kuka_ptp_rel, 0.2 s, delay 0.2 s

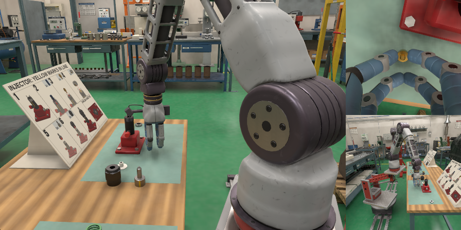R joints 35 36 118 0 26 20, 690 -280 32, 1 0 -100, 57 -82 1, 10, tips 18 -13 146, 18 13 146, -18 6 145, -18 -5 145. Torso joints 380. Base. Camera 314 439 432, 37 -86 -34, -92 -39 -1

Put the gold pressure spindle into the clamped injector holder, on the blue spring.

PTP_REL {A1 -0.33, A2 -2.91, A3 -2.91, A4 -0.07, A5 6.23, A6 -8.09}
GRIP(0.0)
